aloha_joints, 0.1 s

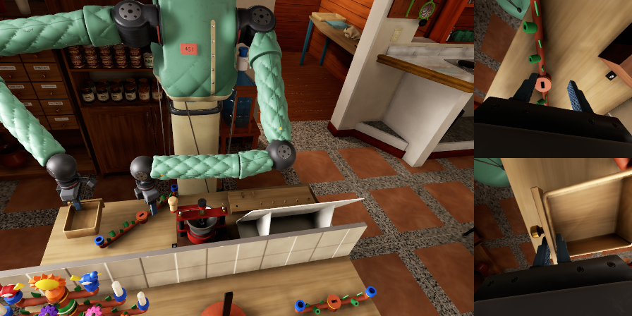R joints 56 85 -102 121 -121 54 -45, 439 -518 83, 0 0 -100, 100 3 0, 13. L joints 54 6 -95 100 52 -88 31, 486 -246 86, 0 0 -100, 91 41 0, 61. Torso joints 889. Base. Camera 1236 -127 975, -73 21 -65, 21 97 9
[0.935, 0.098, -1.658, 1.743, 0.916, -1.544, 0.533, 0.55, 0.983, 1.475, -1.779, 2.112, -2.111, 0.949, -0.777, 0.12, 0.889, 0.000, 0.000, 0.000]

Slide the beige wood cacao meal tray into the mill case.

[0.959, 0.192, -1.656, 1.845, 0.935, -1.553, 0.539, 0.55, 0.995, 1.445, -1.763, 2.195, -2.145, 1.022, -0.677, 0.05, 0.889, 0.000, 0.000, 0.000]
